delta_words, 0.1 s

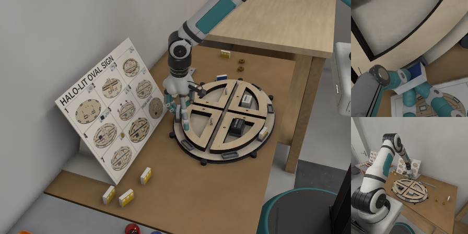R 6 730 1020, -2 100 7, -100 -2 9, 11, tips 0 -11 146, 112 -36 129, 8 12 147, -9 12 147, -112 -36 129. Base. Camera 786, 0 60 80, 100 1 0

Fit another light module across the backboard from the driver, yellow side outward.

R down 3 near 1 tipleft 1 close 11t500510494i500500500m496492495r502494497l500500500 B500500500
